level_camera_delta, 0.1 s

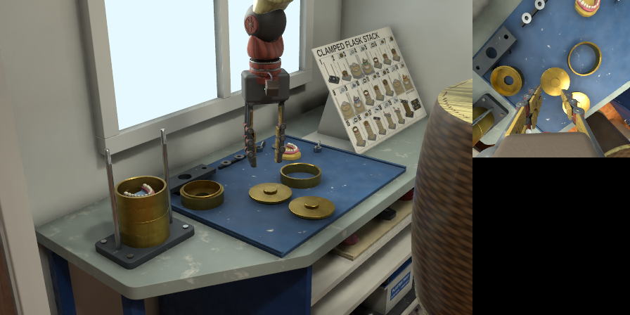R 50 453 1107, -1 100 0, 99 1 16, 44. Base. Camera 568, -1 38 92, 100 3 0

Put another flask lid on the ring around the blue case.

R511535507501499500500 B500500500
